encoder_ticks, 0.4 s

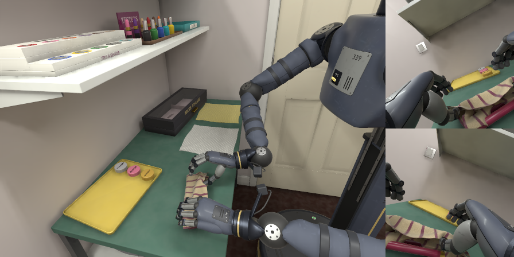R joints 56 3 -108 83 -25 -86 125, 562 96 521, 69 18 -70, 72 -18 67, 45, tips 15 16 124, 21 76 126, 4 75 125, -12 76 121, -28 85 109. L joints 2 41 -21 98 -7 -5 58, 579 245 524, 62 -34 -71, -73 7 -68, 38, tips 16 -19 124, 21 -72 125, 4 -72 125, -13 -73 121, -28 -73 109. Torso joints 730. Base. Camera 524 623 1021, 8 -86 -50, -100 -6 -6
2691,2080,821,2989,1765,1066,3475,45,15,16,124,21,76,126,4,75,125,-12,76,121,-28,85,109,2065,2509,1804,3166,1963,1997,2710,38,16,-19,124,21,-72,125,4,-72,125,-13,-73,121,-28,-73,109,730,0,0,2048

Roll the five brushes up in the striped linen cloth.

2687,2077,820,2987,1763,1064,3475,32,15,22,124,21,68,126,4,67,125,-12,68,121,-28,75,109,2055,2506,1811,3169,1960,2000,2707,26,15,-26,124,21,-67,125,4,-64,125,-13,-65,121,-28,-64,109,730,0,0,2048
